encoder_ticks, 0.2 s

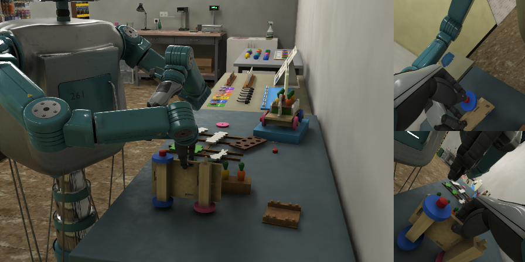R joints 71 13 -73 67 110 -71 -69, 456 38 975, -10 18 -98, -36 91 20, 5, tips 17 40 122, 23 61 125, 6 59 124. L joints 53 24 -44 122 67 -86 -3, 379 15 1062, 2 -8 -100, -23 97 -9, 0, tips 14 -40 124, 17 -51 126, 6 -44 69. Torso joints 363. Base. Camera 1028 -765 1403, -53 79 -32, 83 56 0
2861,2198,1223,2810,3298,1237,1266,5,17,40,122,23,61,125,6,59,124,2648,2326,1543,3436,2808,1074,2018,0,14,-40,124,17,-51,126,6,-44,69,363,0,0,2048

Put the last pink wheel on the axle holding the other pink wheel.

2868,2178,1226,2768,3306,1213,1234,0,18,47,120,23,57,124,6,55,123,2647,2327,1543,3437,2808,1074,2018,0,15,-44,123,18,-47,124,6,-44,69,363,-5,13,2030
